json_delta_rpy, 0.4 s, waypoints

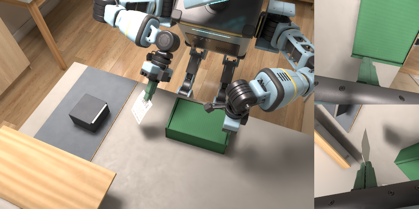R 593 -118 191, 70 -11 -70, -58 48 -66, 0. L 583 184 128, -1 0 -100, -100 -5 1, 0. Base. Camera 1071 152 941, -51 -25 -83, -38 92 -5

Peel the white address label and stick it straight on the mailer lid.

{"right": {"position": {"x": -31.2, "y": 91.7, "z": -5.6}, "rotation": {"roll": 0.9, "pitch": 1.0, "yaw": 23.7}}, "left": {"position": {"x": -0.2, "y": 0.2, "z": 0.3}}, "base": {"forward": -0.1, "left": 0.0, "turn_left": 0.0}}
